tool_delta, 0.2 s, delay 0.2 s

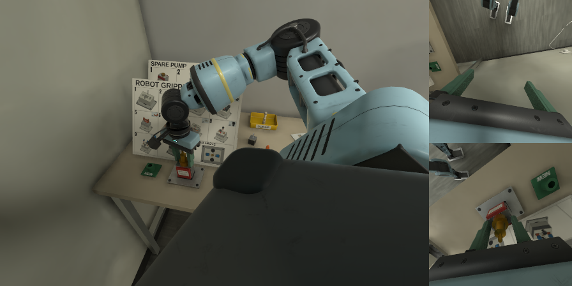R -103 446 404, 0 100 0, -87 0 49, 45. L -318 239 28, 0 100 0, -56 0 -83, 110. Base. Head -56 42. Camera 534, 0 67 74, 100 0 0

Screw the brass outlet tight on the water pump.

R500500492500500495521 B500500500
